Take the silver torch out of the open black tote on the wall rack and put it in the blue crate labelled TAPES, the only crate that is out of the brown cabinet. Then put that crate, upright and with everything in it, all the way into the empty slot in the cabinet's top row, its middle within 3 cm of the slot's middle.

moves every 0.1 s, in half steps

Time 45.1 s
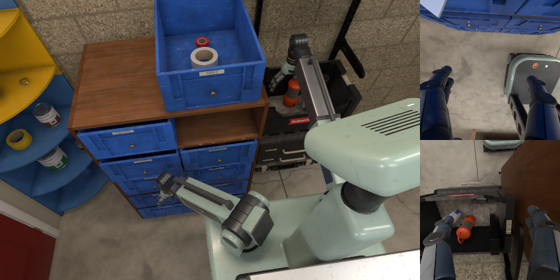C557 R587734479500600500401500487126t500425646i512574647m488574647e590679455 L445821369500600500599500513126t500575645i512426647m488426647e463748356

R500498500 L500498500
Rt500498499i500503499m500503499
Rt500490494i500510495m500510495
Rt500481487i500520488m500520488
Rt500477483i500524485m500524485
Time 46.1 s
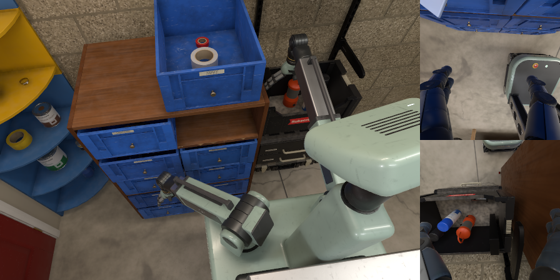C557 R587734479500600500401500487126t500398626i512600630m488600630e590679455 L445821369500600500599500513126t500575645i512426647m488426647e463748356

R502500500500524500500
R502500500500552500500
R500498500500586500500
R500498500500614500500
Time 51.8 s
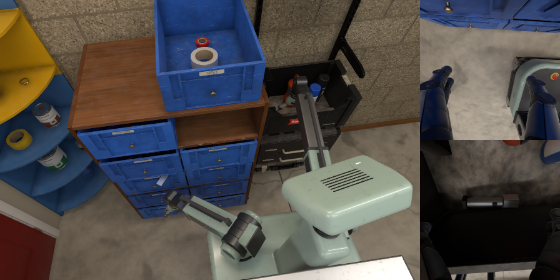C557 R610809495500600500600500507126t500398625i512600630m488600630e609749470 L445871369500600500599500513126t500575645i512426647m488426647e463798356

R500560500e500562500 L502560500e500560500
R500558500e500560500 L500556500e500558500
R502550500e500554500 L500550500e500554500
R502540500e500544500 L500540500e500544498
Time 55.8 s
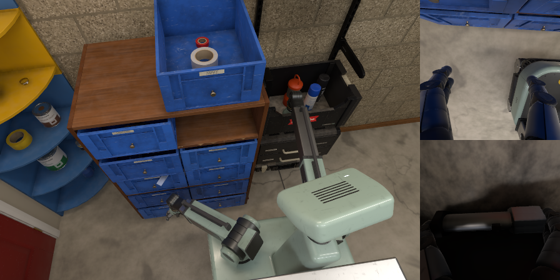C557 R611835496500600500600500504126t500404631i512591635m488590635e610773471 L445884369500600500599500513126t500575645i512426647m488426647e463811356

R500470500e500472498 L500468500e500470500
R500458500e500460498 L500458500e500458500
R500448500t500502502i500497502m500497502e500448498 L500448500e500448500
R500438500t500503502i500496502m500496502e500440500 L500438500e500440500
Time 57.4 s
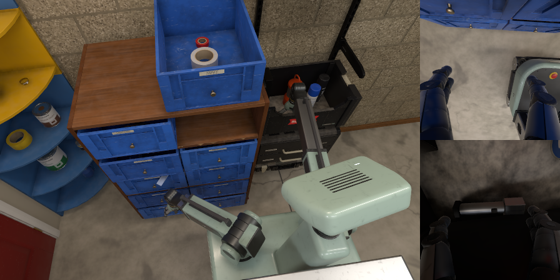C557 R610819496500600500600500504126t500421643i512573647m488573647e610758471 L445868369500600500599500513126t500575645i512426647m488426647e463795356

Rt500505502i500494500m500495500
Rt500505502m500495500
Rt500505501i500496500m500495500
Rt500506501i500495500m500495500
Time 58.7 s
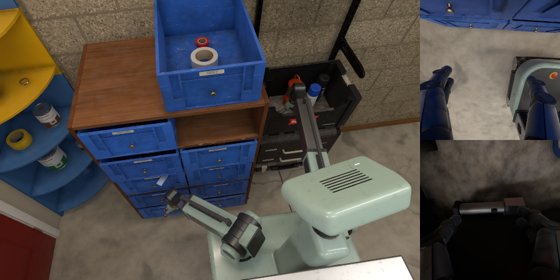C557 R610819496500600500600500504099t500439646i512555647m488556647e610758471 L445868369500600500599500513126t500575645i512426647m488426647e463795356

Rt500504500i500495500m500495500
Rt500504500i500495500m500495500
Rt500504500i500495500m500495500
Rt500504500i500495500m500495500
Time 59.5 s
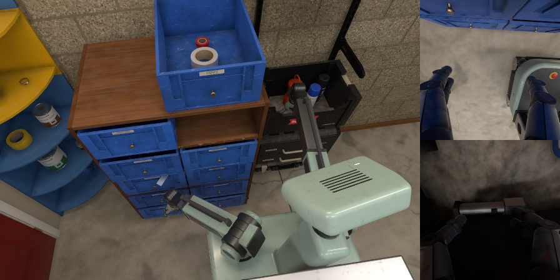C557 R610819496500600500600500504078t500449646i512543647m488544647e610758471 L445868369500600500599500513126t500575645i512426647m488426647e463795356

Rt500505500i500495500m500495500
Rt500504500i500495500m500495500
Rt500504500i500495500m500495500
Rt500504500i500495500m500495500
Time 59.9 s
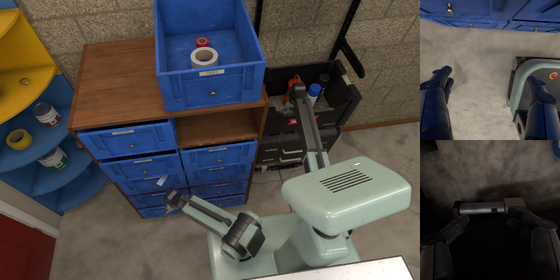C557 R610819496500600500600500504067t500454646i512538647m488538647e610758471 L445868369500600500599500513126t500575645i512426647m488426647e463795356

Rt500504500i500495500m500495500
Rt500505500i500495500m500495500
Rt500505500i500495500m500495500
Rt500505500i500495500m500495500
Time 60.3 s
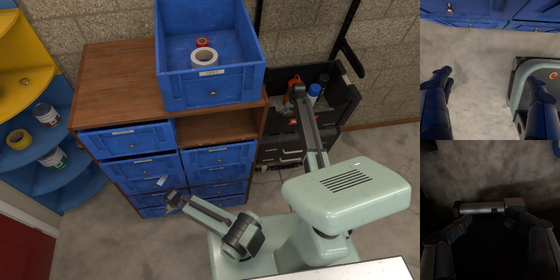C557 R610819496500600500600500504056t500460646i512532647m488533647e610758471 L445868369500600500599500513126t500575645i512426647m488426647e463795356

Rt500505500i500495500m500495500
Rt500505500i500495500m500495500
Rt500505500i500495500m500495500
Rt500505500i500495500m500495500
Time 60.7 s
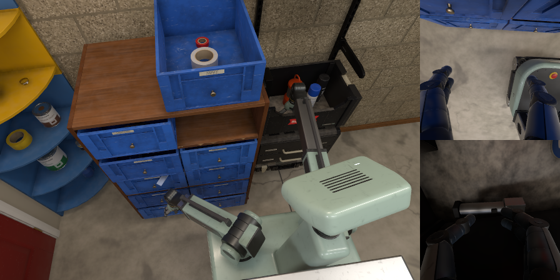C557 R610819496500600500600500504044t500466646i512526647m488527647e610758471 L445868369500600500599500513126t500575645i512426647m488426647e463795356

Rt500506500i500495500m500495500
Rt500506500i500495500m500495500
Rt500506500i500495500m500495500
Rt500506500i500495500m500495500
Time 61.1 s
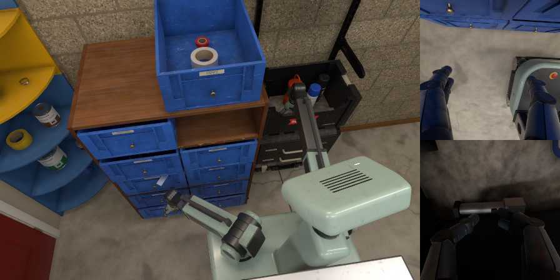C557 R610819496500600500600500504031t500473646i512520647m488521647e610758471 L445868369500600500599500513126t500575645i512426647m488426647e463795356

Rt500506500i500495500m500495500
Rt500506500i500495500m500495500
Rt500506500i500495500m500495500
Rt500506500i500495500m500495500
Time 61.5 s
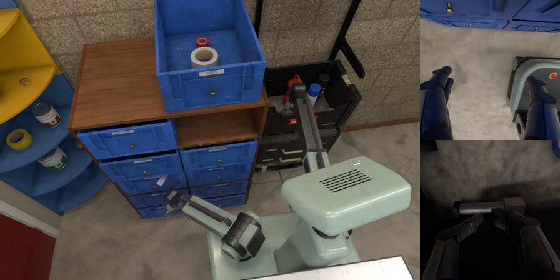C557 R610819496500600500600500504018t500480646i512514647m488515647e610758471 L445868369500600500599500513126t500575645i512426647m488426647e463795356

Rt500506500i500495500m500495500
Rt500506500i500495500m500494500
Rt500506500i500494500m500494500
Rt500506500i500494500m500494500
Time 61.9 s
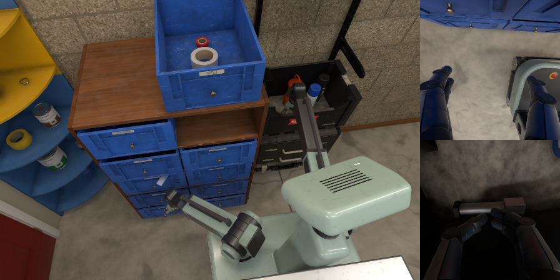C557 R610819496500600500600500504004t500487646i512509647m488509647e610758471 L445868369500600500599500513126t500575645i512426647m488426647e463795356

Ri500496500
Rt500492504i500509504m500509504
Rt500468507i500529506m500527507
Rt500448503i500549504m500545505
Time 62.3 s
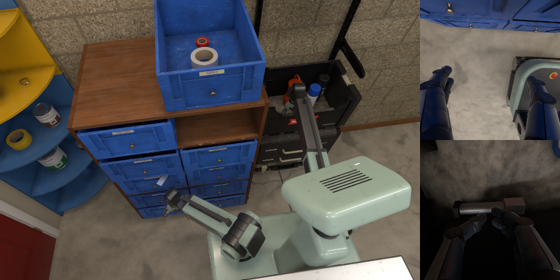C557 R610819496500600500600500504020t500479651i512516651m488516651e610758471 L445868369500600500599500513126t500575645i512426647m488426647e463795356

Rt500450497i500547499m500556496
Ri500534496
Rt500482494i500524494m500525493
Rt500490496i500515495
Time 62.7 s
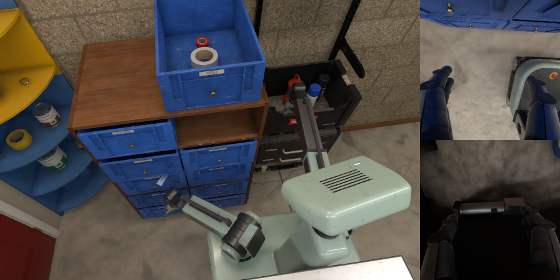C557 R610819496500600500600500504116t500431648i512562651m488567649e610758471 L445868369500600500599500513126t500575645i512426647m488426647e463795356

hold
R500498500500502500500
R498500504502508500500
R497500510504518502500t500501500
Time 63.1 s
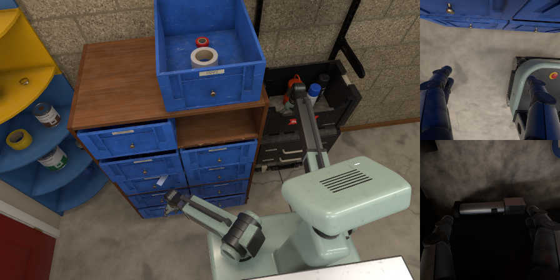C557 R610819496500600500600500502126t500424645i512573647m488574647e610758471 L445868369500600500599500513126t500575645i512426647m488426647e463795356

R496502518508530503500
R494502525512538505500
R493502531517544507500
R493502535517548507500
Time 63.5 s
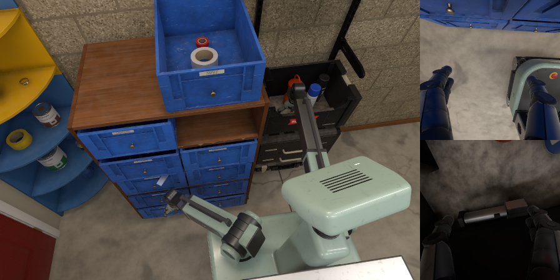C557 R609820500498600506599503485126t500425645i512574646m488574647e610758471 L445868369500600500599500513126t500575645i512426647m488426647e463795356

R491502535517550509500
R491500533515550509500
R492500529513552511500
R494498523511552511500
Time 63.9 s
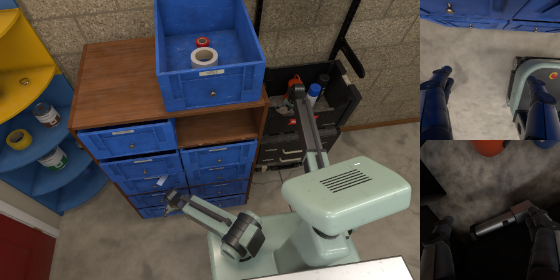C557 R608820505496599515591509459126t500425645i512574646m488574647e610759471 L445868369500600500599500513126t500575645i512426647m488426647e463795356

R497498516507552511500
R499498510505552510500
R499498506501552510500
R498500504499554510500
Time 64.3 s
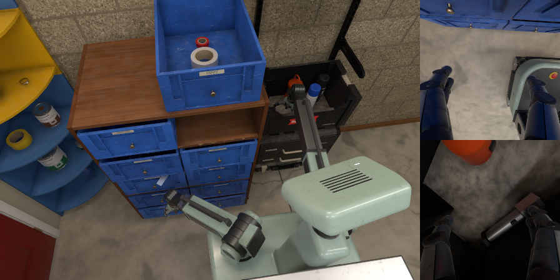C557 R607820507496598519575516435126t500425645i512574646m488574647e610760471 L445868369500600500599500513126t500575645i512426647m488426647e463795356

R500500502499554510500
R500498500499552510500
R500498500499552510500
R500498500497552510500
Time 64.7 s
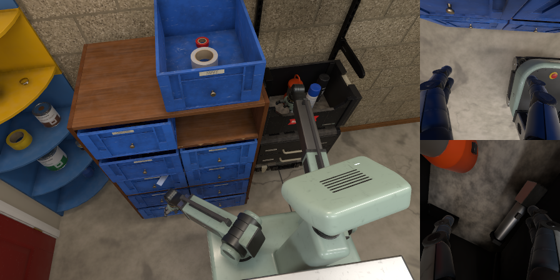C557 R607820508496598519555519419126t500425645i512574646m488574647e610760471 L445868369500600500599500513126t500575645i512426647m488426647e463795356

R500498500497552510500
R500498500497550510500
R502498500499542508500
R502502500499534506500
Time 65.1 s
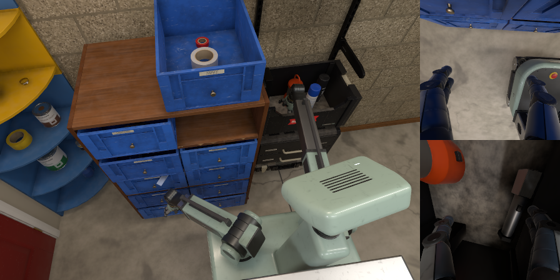C557 R607820508495598519527520406126t500425645i512574646m488574647e610760471 L445868369500600500599500513126t500575645i512426647m488426647e463795356

R502512500500524504500
R500522498
R500530498500506502500
R500534498
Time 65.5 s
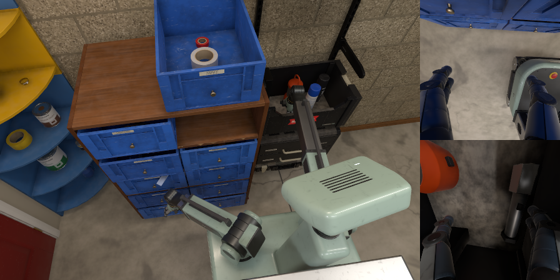C557 R607823507496598520516520403126t500425645i512574646m488574647e610762471 L445868369500600500599500513126t500575645i512426647m488426647e463795356

R500536498
R500534498
R500526500
R500518500
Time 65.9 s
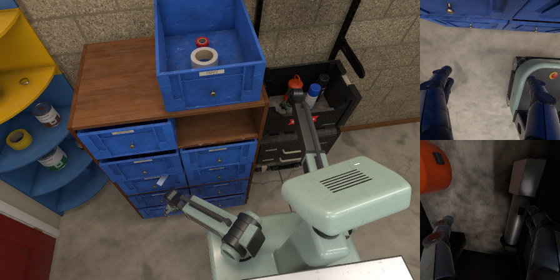C557 R607828507495598519516520403126t500425645i512574646m488574647e610767470 L445868369500600500599500513126t500575645i512426647m488426647e463795356

hold
R502506500
hold
Ri500499501
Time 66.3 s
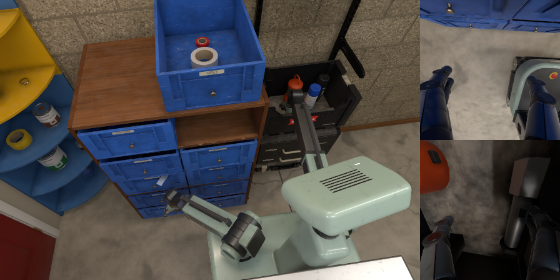C557 R607830507495598519516520403126t500425645i512575646m488574647e610768470 L445868369500600500599500513126t500575645i512426647m488426647e463795356

R500500500
hold
Rt500501500
Rt500506502i500495502m500496502
R500498500t500512504i500490503m500491503
Rt500518505i500485504m500486504
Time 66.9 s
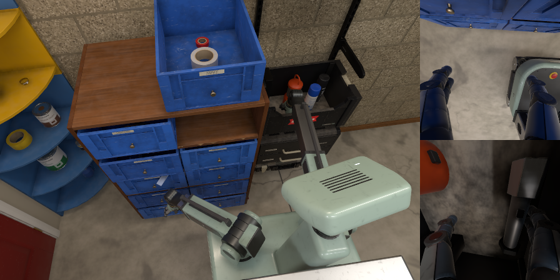C557 R607830507495598519516520403118t500434648i512570648m488568649e610768470 L445868369500600500599500513126t500575645i512426647m488426647e463795356

Rt500519504i500483504m500485503
Rt500515502i500486503m500488502
Rt500511500i500490501m500491501
Ri500493500m500494500
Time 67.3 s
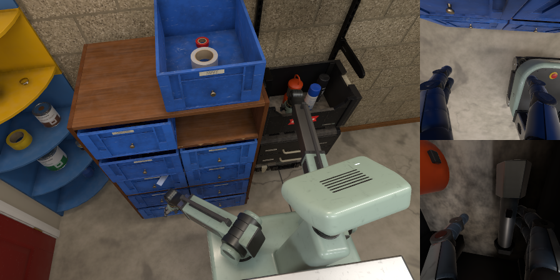C557 R607830507495598519516520403084t500453651i512554651m488554651e610768470 L445868369500600500599500513126t500575645i512426647m488426647e463795356

Rt500499498i500498499m500499499
Rt500480495i500514495m500513495
Rt500483495i500511495m500511495
Ri500508497m500508497
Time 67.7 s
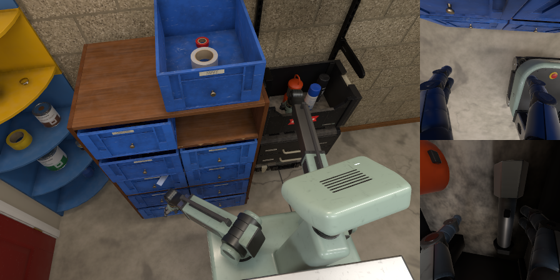C557 R607830507495598519516520403107t500438647i512562647m488561647e610768470 L445868369500600500599500513126t500575645i512426647m488426647e463795356

Ri500502499
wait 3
Rt500502500
Rt500507501i500497501m500497501
Rt500502500i500497500m500497500
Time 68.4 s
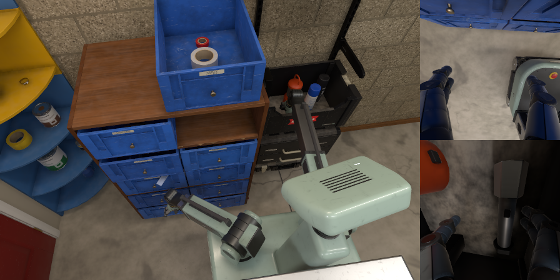C557 R607830507495598519516520403107t500439646i512563647m488563647e610768470 L445868369500600500599500513126t500575645i512426647m488426647e463795356

Rt500506501i500496501m500496501
Rt500512501i500491501m500491501
Rt500519501i500486502m500487502
Rt500496499i500499499m500499499
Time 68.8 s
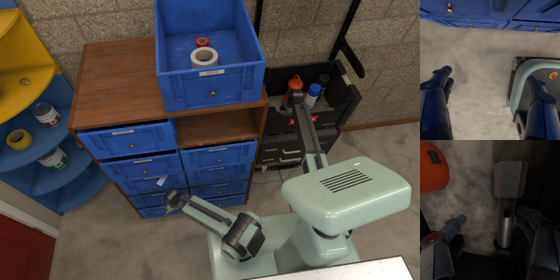C557 R607830507495598519516520403085t500452647i512553648m488554648e610768470 L445868369500600500599500513126t500575645i512426647m488426647e463795356

Rt500494499i500502499m500502499
Rt500500499i500498499m500498499
Rt500514500i500489500m500489500
Rt500500499i500498499m500498499
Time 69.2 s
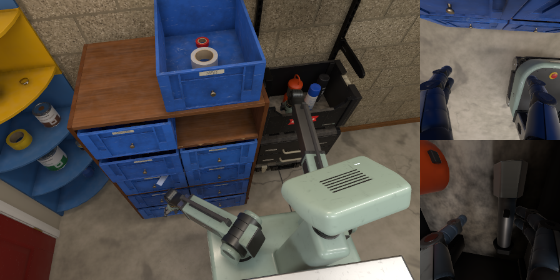C557 R607830507495598519516520403081t500452646i512551647m488550648e610768470 L445868369500600500599500513126t500575645i512426647m488426647e463795356

Rt500500499
Rt500494499i500501499m500502499
R500500500t500501500i500496500m500496500
Rm500496500
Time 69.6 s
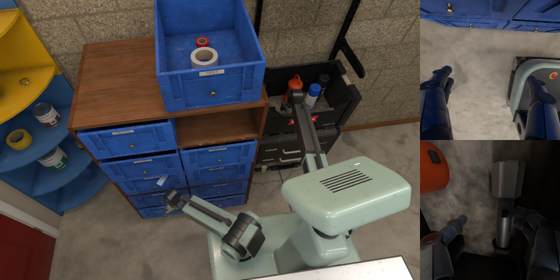C557 R607830507495598519516520403083t500450645i512550647m488550647e610768470 L445868369500600500599500513126t500575645i512426647m488426647e463795356

Rt500508500i500495500m500495500
Rt500515499i500490500m500490500
R500500500t500518498i500487499m500487499
Rt500508499i500493500m500494500
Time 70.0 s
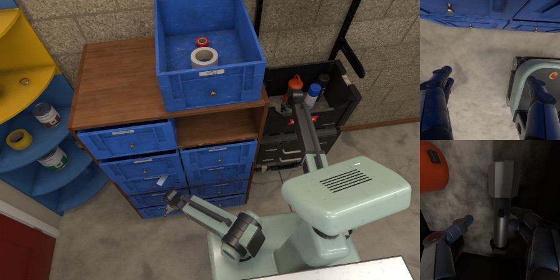C557 R607830507495598519516520403058t500465645i512541647m488540647e610768470 L445868369500600500599500513126t500575645i512426647m488426647e463795356

Rt500491501i500503500m500504500
Ri500506500
Ri500505500
Rt500496500i500502500
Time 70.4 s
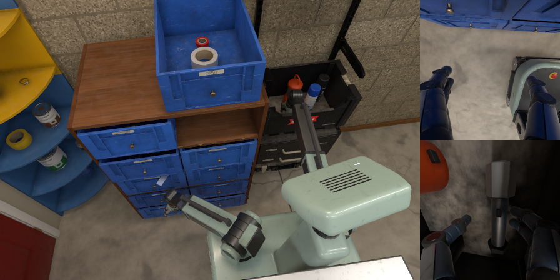C557 R607830507495598519516520403069t500457646i512543646m488543647e610768470 L445868369500600500599500513126t500575645i512426647m488426647e463795356

hold
Rt500501500i500499500m500499500
R502500498t500506500i500495500m500495500
Rt500505500
R502502498t500504500
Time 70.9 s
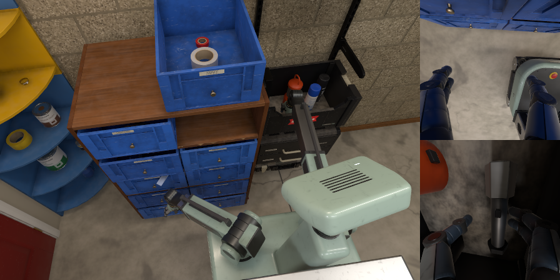C557 R607830507495598519516520403062t500460646i512540646m488539647e610768470 L445868369500600500599500513126t500575645i512426647m488426647e463795356

Rt500510498i500492499m500492499
R500502500t500504500i500497500m500497500
R500502500t500510498i500492499m500492499
R500504498t500513498i500489499m500489499
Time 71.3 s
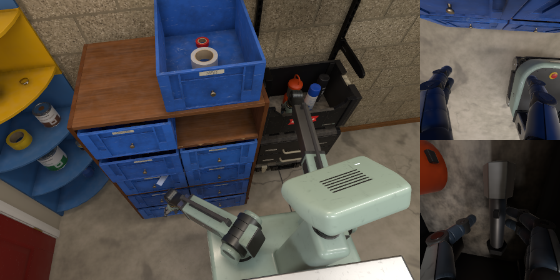C557 R607831507495598519516520403047t500469644i512534646m488533646e610769470 L445868369500600500599500513126t500575645i512426647m488426647e463795356

Rt500511498m500490499
R500504498t500510497i500491498m500492498
R500504500498500500500t500501500i500498500m500499500
R500504500t500494503i500501502m500502502
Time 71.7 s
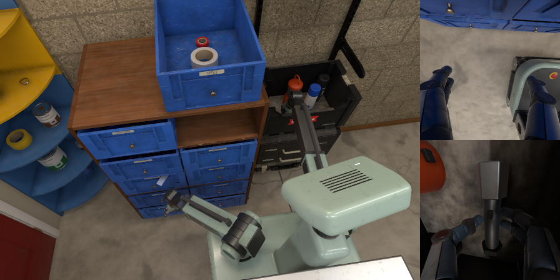C557 R607832507495598519516520403030t500479643i512526645m488525645e610769470 L445868369500600500599500513126t500575645i512426647m488426647e463795356

R500504500t500498503i500504502m500499502
Rt500501502i500502501m500497501
Rm500495500
Rt500504500m500495500
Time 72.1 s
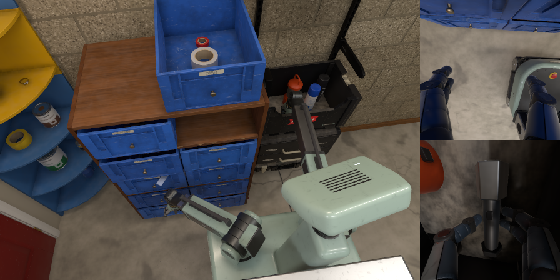C557 R607832507495598518516519403031t500478645i512528647m488524647e610770470 L445868369500600500599500513126t500575645i512426647m488426647e463795356

Rt500505500m500501500
Rm500501500
Rt500504499i500496500m500495499
Rt500510496i500490498m500487497
Rt500517492i500485496m500482494
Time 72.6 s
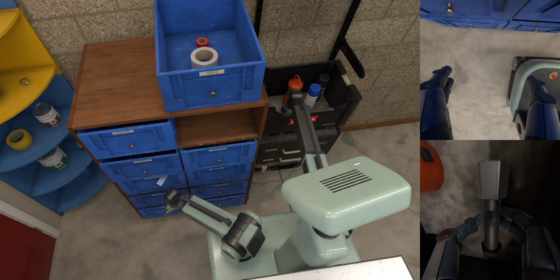C557 R607832507495598518516519403026t500481645i512525646m488523647e610770470 L445868369500600500599500513126t500575645i512426647m488426647e463795356

Rt500518492i500487496m500482494
Rt500519492i500486496m500481494
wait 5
R502496500
hold
hold
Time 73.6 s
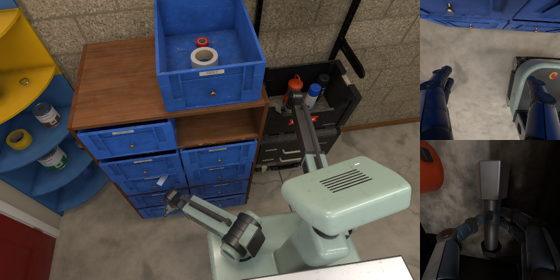C557 R607832507495598518516519403024t500482645i512524646m488522647e610770470 L445868369500600500599500513126t500575645i512426647m488426647e463795356

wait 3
Rt500518493i500487497
Rt500509497i500494499m500491498
Rt500499500i500501500m500501500
Rt500498500i500502500m500502500
Rt500497500i500504500m500504500
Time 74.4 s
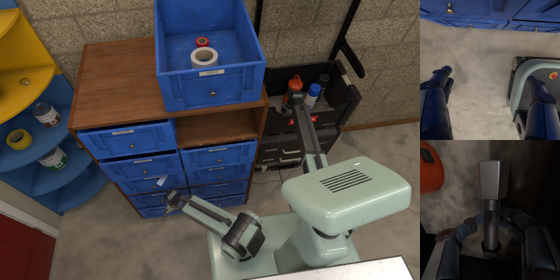C557 R608832507495598519516519403028t500480645i512525647m488524647e610770470 L445868369500600500599500513126t500575645i512426647m488426647e463795356

hold
Ri500501500m500501500
Rt500496500i500498500
Rt500496500
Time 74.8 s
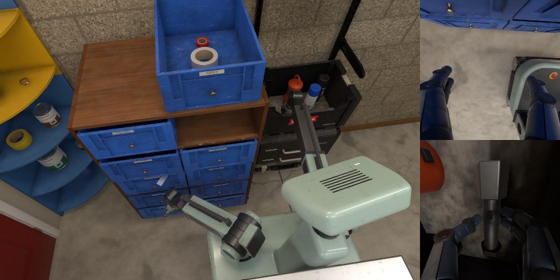C557 R608832507495598519516519403033t500476645i512527647m488526647e610770470 L445868369500600500599500513126t500575645i512426647m488426647e463795356

R500502498
R502508498t500501500i500499500m500498499
R502510498500500498500t500505500i500495500m500494499
hold
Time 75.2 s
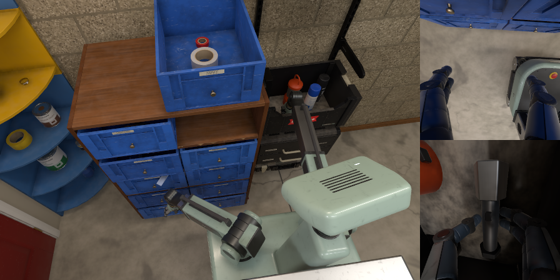C557 R608833506496598518516519403029t500477645i512523647m488523646e610771470 L445868369500600500599500513126t500575645i512426647m488426647e463795356

Rt500505500i500495500m500495500
Rt500499500i500500499m500499500
Rt500508497i500494498m500495498
Rt500516494i500488496m500489496
Rt500521491i500484495m500486495
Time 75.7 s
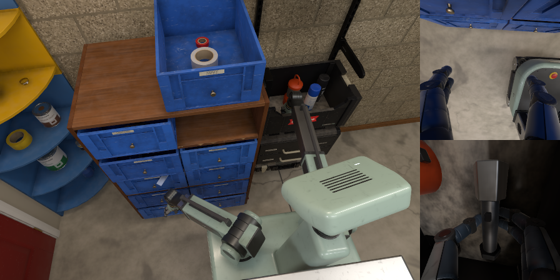C557 R608833506496598518516519403025t500479645i512521646m488520646e610771470 L445868369500600500599500513126t500575645i512426647m488426647e463795356

Rt500520492
Rm500486495
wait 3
R500494500 L500492500
R500484500e502486498 L500484500e500486500
R500470500e502472498 L500470500e500472500
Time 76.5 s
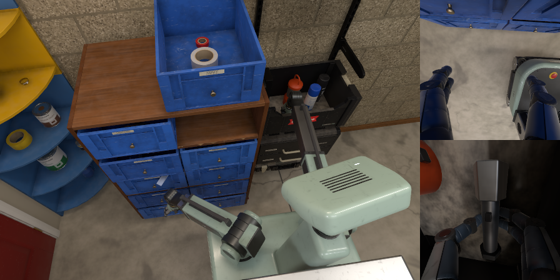C557 R608833506496598518516519403024t500480645i512521646m488520646e610771470 L445867369500600500599500513126t500575645i512426647m488426647e463795356

R500454500e502456500 L500456500e500458500
R500442500e502444498 L500444500e500446500
R500430500e500434498 L500432500e502436500
R500424500e500428498 L500428500e502432500
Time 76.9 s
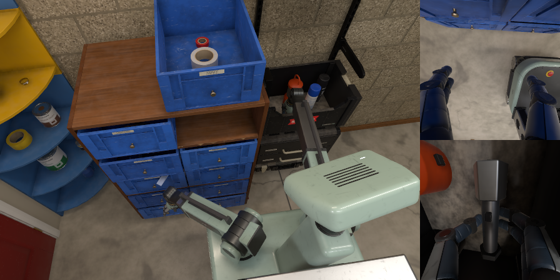C557 R608825506496598518516519403024t500480645i512521646m488520646e610763470 L445859369500600500599500513126t500575645i512426647m488426647e463787356

R500426500e500430498 L500428500e502432500
R502428500e502432498 L500430500e500434500
R502438500e502440498 L500440500e500442500
R502440500e502442498 L500442500e500444500
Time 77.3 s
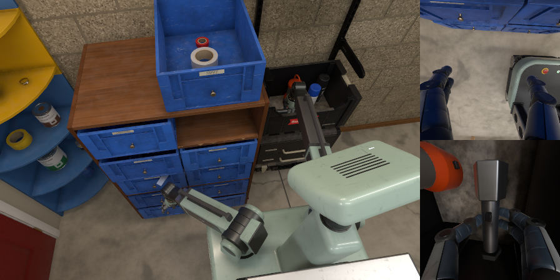C557 R608814506496598518516519403024t500480645i512521646m488520646e610752470 L445848369500600500599500513126t500575645i512426647m488426647e463777356

R500440500e500442498 L500442500e500444500
R500438500e500440498 L500440500e500442500
R500438498e500440498 L502438500e502440500
R500436498e500438498 L502438500e502440500
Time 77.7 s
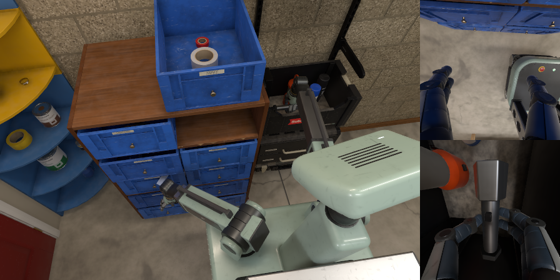C557 R608805506496598518516519403024t500480645i512521646m488520646e610743470 L445839369500600500599500513126t500575645i512426647m488426647e463767356

R500438500e500440498 L500438500e500440500
R500438500e500440500 L500440500e500442500
R500440500e500442500 L500442498e500442500
R500440500e500440498 L500440498e500442500
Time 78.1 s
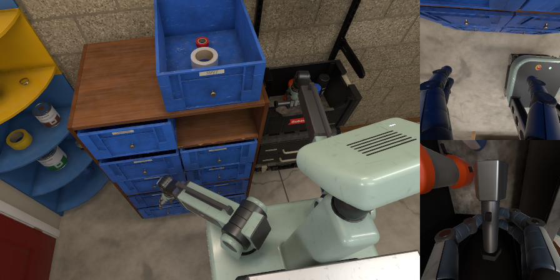C557 R608796506496598518516519403024t500480645i512521646m488520646e610734470 L445830369500600500599500513126t500575645i512426647m488426647e463758356

R500440500e500442498 L500440498e500442500
R500440500e500444498 L500442500e500444500
R500442500e500444498 L500444500e500446500
R500442498e500444498 L500444500e500446500
